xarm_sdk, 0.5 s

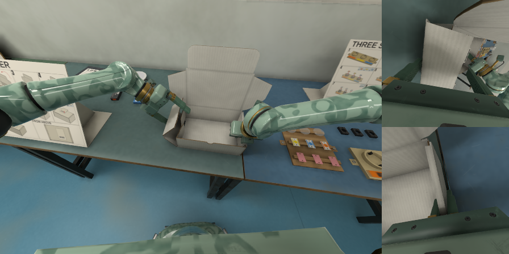R 464 -220 22, 39 -9 -92, -22 -98 1, 9. L 513 30 102, -16 -70 -70, -15 -68 72, 108. Base. Camera 181 -4 470, 60 -4 -80, -6 -100 0
right.set_servo_cartesian([464.4, -220.1, 22.4, 179.6, -23.7, -12.4])
right.set_gripper_position(68)
left.set_servo_cartesian([513.0, 30.0, 101.7, 134.3, 0.0, -12.5])
left.set_gripper_position(836)
base.move(0.0, 0.0, 0.0)

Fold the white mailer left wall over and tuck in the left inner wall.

right.set_servo_cartesian([464.1, -220.0, 17.7, 179.2, -24.7, -12.3])
right.set_gripper_position(0)
left.set_servo_cartesian([506.4, -0.7, 101.0, 135.8, 0.1, -12.5])
left.set_gripper_position(540)
base.move(0.1, 0.0, 0.0)
